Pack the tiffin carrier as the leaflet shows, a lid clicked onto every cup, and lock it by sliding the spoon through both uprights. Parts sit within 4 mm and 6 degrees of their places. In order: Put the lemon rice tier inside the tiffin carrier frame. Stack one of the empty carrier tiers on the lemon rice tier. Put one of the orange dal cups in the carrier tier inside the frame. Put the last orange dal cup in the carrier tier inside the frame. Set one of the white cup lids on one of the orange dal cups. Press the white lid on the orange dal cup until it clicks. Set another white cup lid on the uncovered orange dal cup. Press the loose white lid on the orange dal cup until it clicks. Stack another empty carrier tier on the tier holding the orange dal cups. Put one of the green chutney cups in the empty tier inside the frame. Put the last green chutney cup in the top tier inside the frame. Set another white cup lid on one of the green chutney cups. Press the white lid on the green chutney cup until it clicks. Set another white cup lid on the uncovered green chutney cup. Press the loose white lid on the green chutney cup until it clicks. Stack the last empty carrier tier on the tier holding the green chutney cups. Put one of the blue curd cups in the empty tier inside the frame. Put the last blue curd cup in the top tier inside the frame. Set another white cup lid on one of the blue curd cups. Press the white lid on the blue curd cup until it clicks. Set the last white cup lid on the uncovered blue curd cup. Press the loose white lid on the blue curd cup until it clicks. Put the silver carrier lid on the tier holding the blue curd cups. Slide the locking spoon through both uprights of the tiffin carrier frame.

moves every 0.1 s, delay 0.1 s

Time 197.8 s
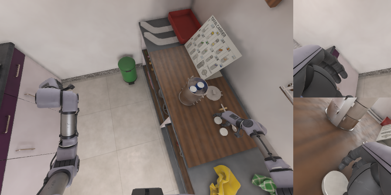C569 R634709284499600501451498587044t515506624i524587626m505544574r489540566l473538559e626618199 L382641316482597518568526431033t516477625i523429625m505430625r487429622l467428609e411645221

hold
Rt500503500i500498500
Rt500506500i500495500
hold
Rt500504500i500495500
Rt500503500i500495500
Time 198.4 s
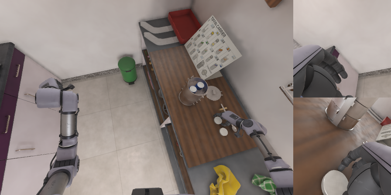C569 R634709284499600501451498587037t515511624i524583626m505544574r489540566l473538559e626618199 L382641316482597518568526431033t516477625i523429625m505430625r487429622l467428609e411645221

Rt500503500i500495500
Ri500495500
Rt500501500i500497500
Rt500506500i499494499m500500497r500501498l500500498
Rr500500497
Rt501508499i500493499m500500497l500500497
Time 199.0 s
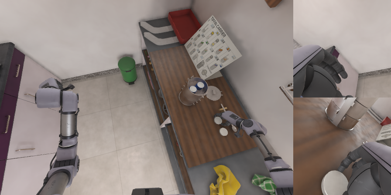C569 R634709284499600501451498587034t515512624i523579626m505544574r489540565l473538559e626618199 L382641316482597518568526431033t516477625i523429625m505430625r487429622l467428609e411645221

Rm500500497r500500497
R500498500m500500497r500500497l500500498
R500488500i499493500m500500497l500500498
R500475501t501507500m500500497r500500497l500500498
R499464506
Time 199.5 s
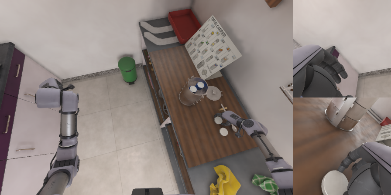C569 R634706284499600501451498587033t515513624i523578625m505544569r489540561l473538555e628616198 L382641316482597518568526431033t516477625i523429625m505430625r487429622l467428609e411645221

R494459513m500500497r500501498l500501498
R488462525
R484470534
R482473538m500501499r500502499l500501499
R483475538
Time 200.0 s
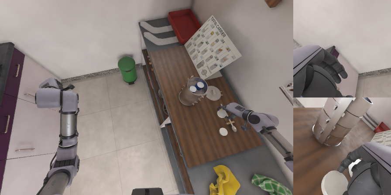C569 R629687295499600501451499587033t515513624i523578626m505544565r488541558l473539553e635603201 L383642316482597518568526431033t516477625i523429625m505430625r487429622l467428609e411645221

R483474539
R482474540
R483474540501500500500
R483475539
R483475538
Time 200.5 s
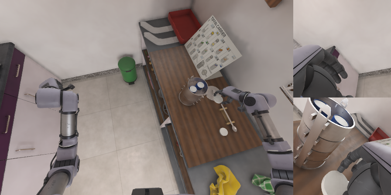C569 R620673316499600502451498587034t515513624i523578626m505545564r488543557l472539552e625619215 L382641316481597518568526431033t516477625i523429625m505430625r487429622l467428609e411645221

R482474539
R483475538
R481475538
R474479528
R467484515
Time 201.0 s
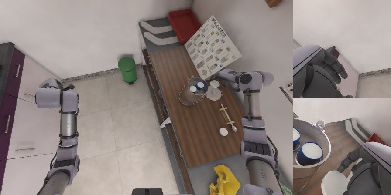C569 R610659337499600502451498587034t515513624i523578626m505545564r488543557l472539552e609628239 L382641316481597518568526431033t516477625i523429625m505430625r487429622l467428609e411645221

R464492498
R464499487
R470503484
R478502487
R489501494
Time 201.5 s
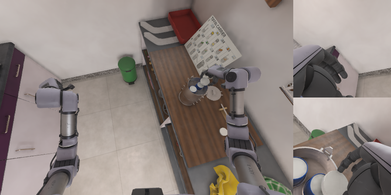C569 R592655337499600502451498587034t515513624i523578626m505545564r488543557l472539552e599635240 L382641316482597518568526431033t516477625i523429625m505430625r487429622l467428609e411645221

R497500498
R500500500
hold
R500501500
R500506500
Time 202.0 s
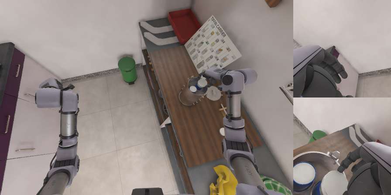C569 R589655335499600502451498587034t515513624i523578626m505545564r488543557l472539552e597636239 L382641316482597518568526431033t516477625i523429625m505430625r487429622l467428609e411645221

R501511500
R500512500
R500510500
R500509500
R500508500
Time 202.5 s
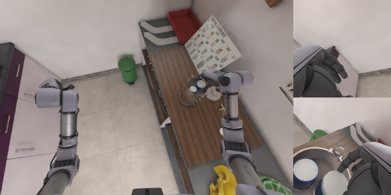C569 R589660335499600502451498587034t515513624i523578626m505545564r488543557l472539552e596637238 L382641316482597518568526431033t516477625i523429625m505430625r487429622l467428609e411645221

R500505500
hold
hold
R500501500499500500500t501505500i499495499
Rt501502500i500498500
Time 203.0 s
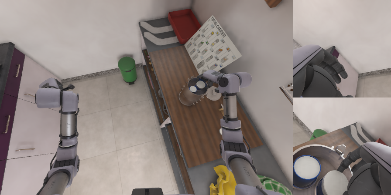C569 R589662335499600502451498587034t515513624i523578626m505545564r488543557l472539552e596638237 L382641316482597518568526431033t516477625i523429625m505430625r487429622l467428609e411645221

Rt500499500i500501500
hold
R500501499t500499500i500501500
Rt500499500i500501500
Rt500497500i500503500
Rt500497500i500504500
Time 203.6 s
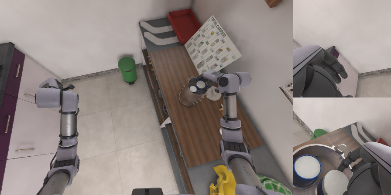C569 R589662335499600501451499587037t515511624i524580626m505545564r488543557l472539552e596638238 L382641316482597518568526431033t516477625i523429625m505430625r487429622l467428609e411645221

Rt500498500m500500502r500499501l500500501
Rt501500500m500499505r500498505l500499504
Rt500501500m500499507r500499505l500499505
Rm500499507r500499506l500499505
R500498500r500499504l500499504
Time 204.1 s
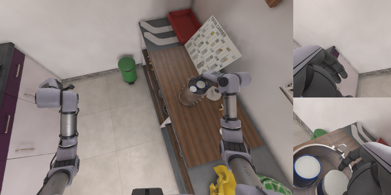C569 R589662335499600501451499587040t515509624i524584626m505544570r489541562l473538556e596638238 L382641316482597518568526431033t516477625i523429625m505430625r487429622l467428609e411645221

R500490500m500500503r500499503
R501483500500499500500r500500502
R506485495496498497500r500500501
R511492488491496495500
R512497486489495494500
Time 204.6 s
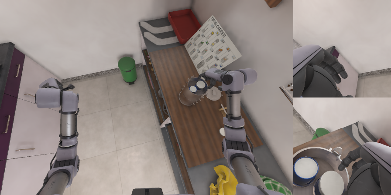C569 R591656333502600497449504586039t515509624i524584626m505543574r489540566l473538559e597636239 L382641316482597518568526431033t516477625i523429625m505430625r487429622l467428609e411645221

R512500487489496494500
R507504492493498496500
R503508497
R502510498498500500500
R503510496497500500500
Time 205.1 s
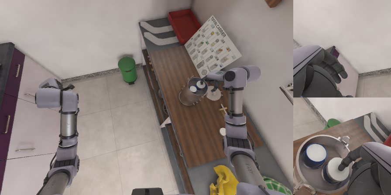C569 R596658328509598485446517582039t515509624i524583626m505543574r489540566l473538559e598634242 L382641316482597518568526431033t516477625i523429625m505430625r487429622l467428609e411645221

R504514494495501500500
R505517492495502499500
Ri500499500
R503514492
R500506496498500497500
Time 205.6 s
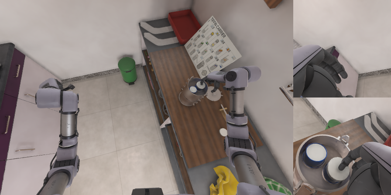C569 R596658328506598484446517582040t515509624i524585625m505543574r489540566l473538559e599634241 L382642316482597518568526431033t516477625i523429625m505430625r487429622l467428609e411645220

R497497501502499498500i500498501
R492490507506501501500
R488484513509504504500
R486486516510505505500
R486491515509504505500
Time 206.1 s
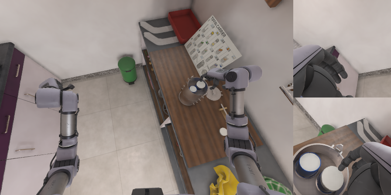C569 R592654332503600494448507585039t515509624i524583626m505543574r489540566l473538559e599634241 L382641316482597518568526431033t516477625i523429625m505430625r487429622l467428609e411645221

R491496509506503504500
R498498503
hold
hold
R511502506
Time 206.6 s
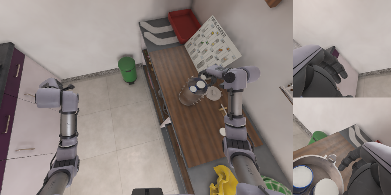C569 R589652335498600501451498587039t515509624i524583626m505543574r489540566l473538559e598635241 L382641316482597518568526431033t516477625i523429625m505430625r487429622l467428609e411645221

R524504513
R537505517
R542509513500499500500
R538515494500494500500
R531520474500489499500
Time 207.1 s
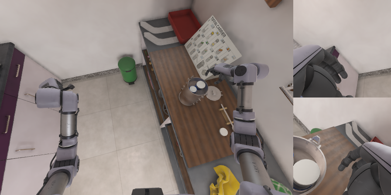C569 R605655341498600501449498586039t515509624i524583626m505543574r489540566l473538559e603629245 L382641316482597518568526431033t516477625i523429625m505430625r487429622l467428609e411645221

R524523461500488499500
R519523457501488500500
R517522458501488501500
R517522458500488501500
R517521457499488500500
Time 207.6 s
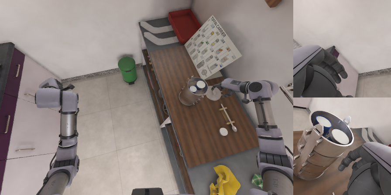C569 R617668320499600501431498573039t515509624i524583626m505543574r489540566l473538559e621622226 L382641316482597518568526431033t516477625i523429625m505430625r487429622l467428609e410645221

R517522457499488500500
R517523457500488501500
R517522457500488501500
R517521457500488500500
R517522458500488500500
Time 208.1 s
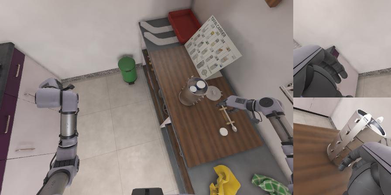C569 R627680296498600501416498555039t515509624i524583626m505543574r489540566l473538559e633608211 L382641316482597518568526431033t516477625i523429625m505430625r487429622l467428609e410645221

R517522458499488500500
R516522458499488500500
R516522457500488500500
R516520459500489500500
R513516467499491500500
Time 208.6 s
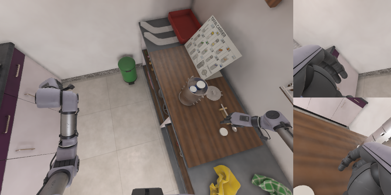C569 R636692272498600501406498535039t515509624i524583626m505543574r489540566l473538559e636601204 L382641316482597518568526431033t516477625i523429625m505430625r487429622l467428609e411645221

R509512477499493500500
R504507488
hold
R500500500500500500500
hold
hold
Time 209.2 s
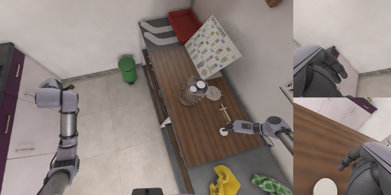C569 R639696264498600500404498527039t515509624i524583626m505543574r489540566l473538559e636601202 L382641316482597518568526431033t516477625i523429625m505430625r487429622l467428609e411645221

R500508500t500497500i500503500
R499517501t500496500i500504500
R498521501
R499520501
R500517500
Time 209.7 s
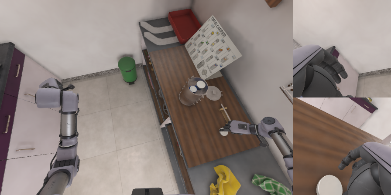C569 R639703264498600500404498527044t515506624i524587626m505543574r489540566l473538559e632609203 L382641316482597518568526431033t516477625i523429625m505430625r487429622l467428609e411645221

R500514500
R500508500
hold
R500500500
R500500500
Rt500501500i500498500
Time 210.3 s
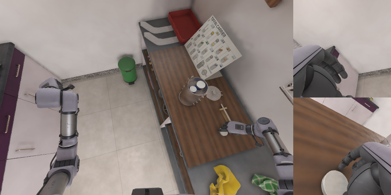C569 R639708264498600500404498527044t515506624i524587626m505543574r489540566l473538559e628616205 L382641316482597518568526431033t516477625i523429625m505430625r487429622l467428609e411645221

Rt500505500i499495500
hold
Ri499495500
Rt500503500i499495500
Ri499495500
Rt500503500i499495500
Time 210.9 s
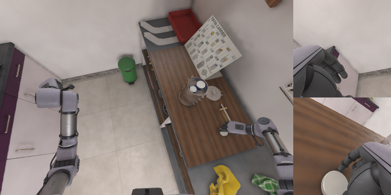C569 R639708264498600500404498527036t515511624i523580626m505543574r489540566l473538559e628616205 L382641316482597518568526431033t516477625i523429625m505430625r487429622l467428609e411645221

Rt501500500i500498500
Rt501505500i500495499m500500499r500500499l500500499
Rt501507500i500494499m500500497r500500497l500500497
Rt500508499i499493499
Rt500508499m500500497r500500497
R500498500m500500497r500500497l500500498
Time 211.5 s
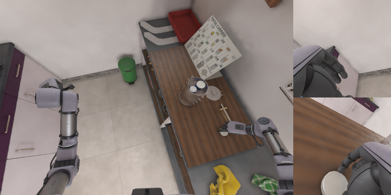C569 R639708264498600500404498527034t515511624i523577625m505544572r489540563l473538557e628616205 L382641316482597518568526431033t516477625i523429625m505430625r487429622l467428609e411645221

R501487500t501507500m500500497l500500498
R501474501500501500500i499493499m500500497r500500497l500500498
R498463507500502500500
R493459516500504500500m500500497r500501498l500501498
R488465529500508501500
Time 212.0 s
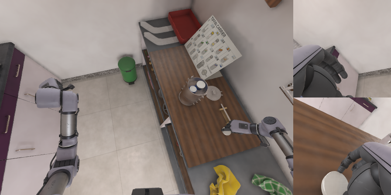C569 R639698265499600500404499529033t514512624i523577625m505544567r489540559l473538554e634605203 L382641316482597518568526431033t516477625i523429625m505430625r487429622l467428609e411645221

R484473538500511501500
R482478543500512500500m500501499r500501499l500501499
R483479543501512500500
R484479543501512500500
R484479543500512500500
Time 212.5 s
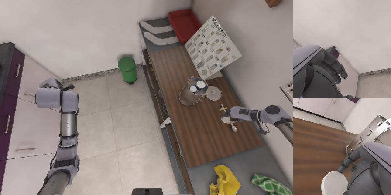C569 R630683285499600500411499546034t514512624i523577625m505544565r488542558l472539552e637599207 L382641316482597518568526431033t516477625i523429625m505430625r487429622l467428609e411645221

R483479544500513500500
R482479544501513500500
R484480542501512500500
R484480542500512500500
R483479543500512500500
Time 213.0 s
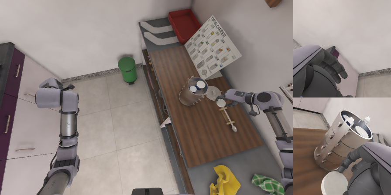C569 R621671309498600501425498566034t514512624i523577625m505545565r488542558l472539552e629613216 L382641316481597518568526431033t516477625i523429625m505430625r487429622l467428609e411645221

R482479544501512500500
R483479542501512500500
R483479542500512500500
R479480538500512499500
R473482532500512499500
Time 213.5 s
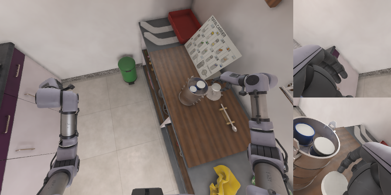C569 R612660332498600501442498581034t514512624i523577625m505545565r488542558l472539552e614625236 L382641316481597518568526431033t516477625i523429625m505430625r487429622l467428609e411645221

R466489514500508499500
R462495496
R462500484
R463502480
R463502480
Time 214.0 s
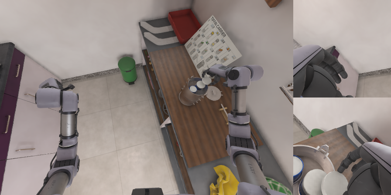C569 R594654337499600501452499588034t514512624i523577625m505545565r488542558l472539552e599634242 L382641316482597518568526431033t516477625i523429625m505430625r487429622l467428609e411645221

R464502481
R470501484
R478500488
R488500494
hold
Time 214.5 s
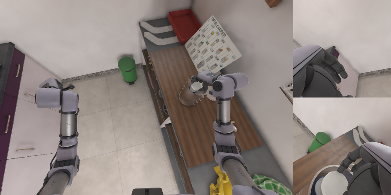C569 R577655328499600501452498588034t514512624i523577625m505545565r488542558l472539552e588642235 L382641316482597518568526431033t516477625i523429625m505430625r487429622l467428609e411645221

R500500500
hold
R500501500
R500506499
R500511499501500501500
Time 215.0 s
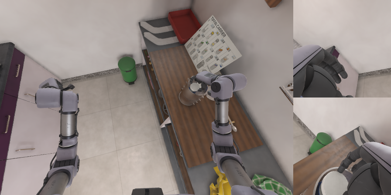C569 R576655328499600501452499587034t514512624i523577625m505545565r488542558l472539552e587643235 L382641316482597518568526431033t516477625i523429625m505430625r487429622l467428609e411645221

R499512499
R500510499
R500509500
R500508500
R500505500
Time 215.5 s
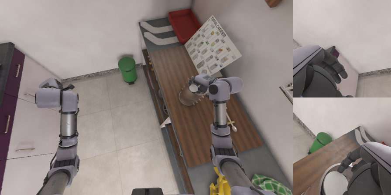C569 R575660327498600502452498587034t514512624i523577625m505545565r488542558l472539552e587644232 L382641316482597518568526431033t516477625i523429625m505430625r487429622l467428609e411645221

R500502500
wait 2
Rt501504500i500497500
Rt500499500i500499500
Ri500501500
Rt500499500
Rt500499500i500501500
Rt500499500i500501500
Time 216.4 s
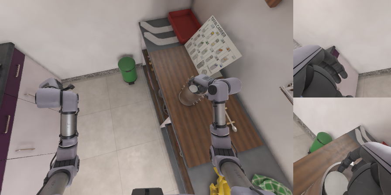C569 R575662327498600502452498587036t514510624i523579625m505545565r488542558l472539552e586644232 L382641316482597518568526431033t516477625i523429625m505430625r487429622l467428609e411645221

Rt500497500i500503500
hold
Rt500499500i500503500m500500502r500499502l500499501
Rt500501500i500503500
Ri500503500
Ri500503500l500500501
R499495500i500503500
R499485500i500504500
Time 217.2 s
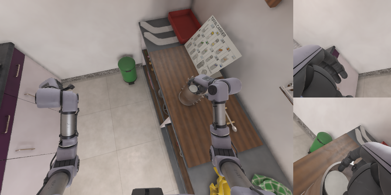C569 R576662327498600502452498587039t514509624i524582625m505545567r488541559l473538553e586644232 L382641316482597518568526431033t516477625i523429625m505430625r487429622l467428609e411645221

R501483498498502499500
R504489493494507498500i500501500m500499502r500500501l500500501
R505495489492511497500t501500500i500499500m500499504r500499504l500499503
R506499488492512496500m500499505r500499505l500499504
R506500488492512496500i500499500m500500505l500499504
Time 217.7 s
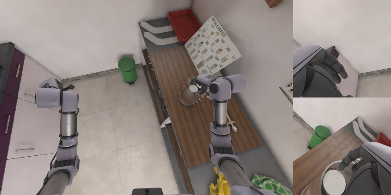C569 R577656323501600493462507592040t515509624i524584625m505544569r489540562l473538556e586644234 L382641316482597518568526431033t516477625i523429625m505430625r487429622l467428609e411645221

R506501488492512497500r500500503l500500503
R504503490494510497500m500500502
R502506495m500500501
R501509498497501500500m500500501
R502511498496500500500
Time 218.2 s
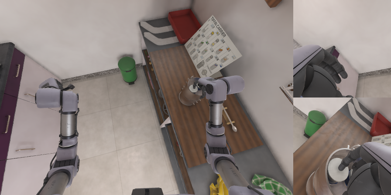C569 R579658318504598483478517596040t515509624i524584625m505543574r489540566l473538559e581646234 L382641316482597518568526431033t516477625i523429625m505430625r487429622l467428609e411645221

R503513496495500500500
R503517493494500499500
R504518492494501499500i500502501
hold
R503512492497500498500i500504502
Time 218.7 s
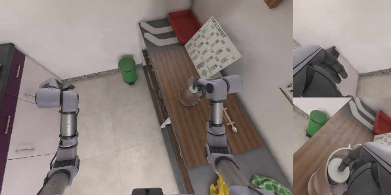C569 R579659319502598481478519596038t515509624i524581624m505544574r489540566l473538559e582645234 L382642316482597518568526431033t516477625i523429625m505430625r487429622l467428609e411645220

R501501495500500498500
R499494500503497498500i500504502
R497489506505492500500
R495487511507489502500i500499500
R495490514508487503500i500498499
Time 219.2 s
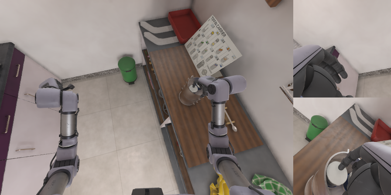C569 R579655320503599488470512595041t515509624i524586627m505544574r489540566l473538559e584645234 L382641316482597518568526431033t516477625i523429625m505430625r487429622l467428609e411645221

R493493515508487503500i500498499
R493494516507488503500
R495496512506491503500
hold
hold
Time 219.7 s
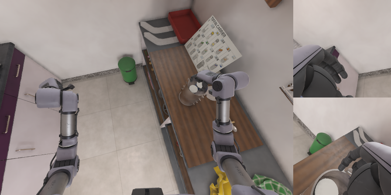C569 R576652328499600501451499587040t515509624i524584626m505544574r489540566l473538559e588642236 L382641316482597518568526431033t516477625i523429625m505430625r487429622l467428609e411645221

hold
hold
R513501507
R527502514
R538502520
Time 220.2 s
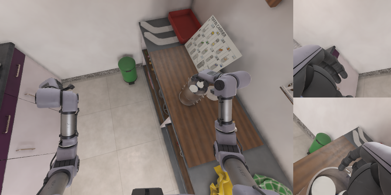C569 R579652330499600501451498587040t515509624i524584626m505544574r489540566l473538559e590641237 L382641316482597518568526431033t516477625i523429625m505430625r487429622l467428609e411645221

R544503524
R547504525
R547506523500501500500
R547516517500505499500
R542526510500510499500
